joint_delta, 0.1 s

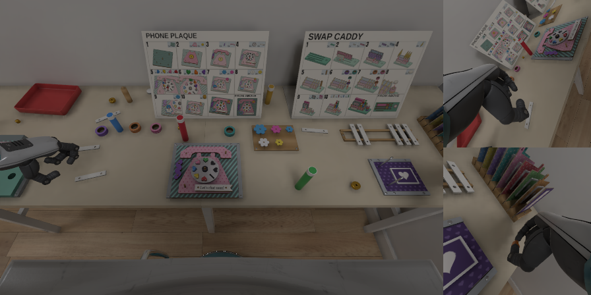R joints 3 45 21 72 14 -63 51, 355 -702 813, 0 0 -100, 32 -95 0, 3, tips 18 33 106, 19 58 108, 6 43 65. L joints 47 102 -71 127 81 -25 -2, 345 383 947, 0 1 -100, -86 50 0, 12, tips 17 -27 106, 18 -66 108, 6 -43 74. Torso joints 346. Base. Head 0 57. Camera 125 0 1388, 54 0 -84, 0 -100 0

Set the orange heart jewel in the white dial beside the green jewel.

R443492523648510419508497t501504497i501494497m500501498 Lt500500500i500500500m500500500 B500500500
